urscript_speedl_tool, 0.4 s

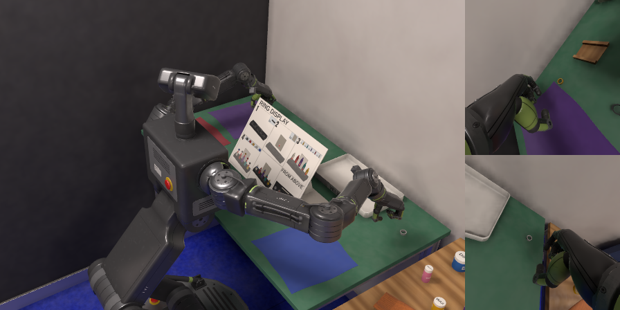R 531 1243 1330, 5 99 -10, 96 -2 26, 20, tips 17 23 107, 17 72 107, 6 43 74, -10 40 66, -21 40 59. L 142 1241 2058, -4 99 13, -96 0 -29, 20, tips 17 -22 106, 17 -71 108, 6 -44 74, -10 -41 66, -22 -39 59. Base. Camera 1347, 0 59 81, 100 -1 0

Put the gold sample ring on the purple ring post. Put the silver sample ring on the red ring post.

speedl(in_tool([0.028, 0.122, 0.078, 0.01, -0.02, -0.07]), a=5) # right
rq_move(202) # right
set_thumb([0.000, 0.000, 0.000]) # right
set_index([0.000, 0.000, 0.000]) # right
set_middle([0.000, 0.000, 0.000]) # right
set_ring([0.000, 0.000, 0.000]) # right
set_little([0.000, 0.000, 0.000]) # right
speedl(in_tool([0.033, -0.110, 0.080, -0.02, 0.00, -0.15]), a=5) # left
rq_move(202) # left
set_thumb([0.000, 0.000, 0.000]) # left
set_index([0.000, 0.000, 0.000]) # left
set_middle([0.000, 0.000, 0.000]) # left
set_ring([0.000, 0.000, 0.000]) # left
set_little([0.000, 0.000, 0.000]) # left
set_base([0.000, 0.000, 0.000])
